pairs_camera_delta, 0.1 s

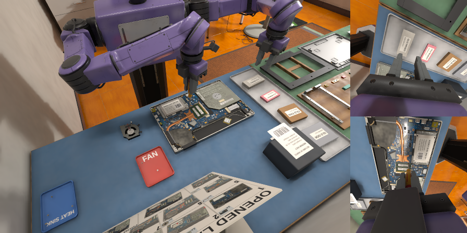R 55 -102 653, 4 62 78, -68 -56 48, 16. L 365 -216 750, 4 62 79, 64 59 -49, 34. Base. Camera 1390, -4 -62 -78

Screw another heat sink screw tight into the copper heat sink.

R: position x=+0 y=+0 z=+1 grip=-16 | L: position x=+0 y=+0 z=+0
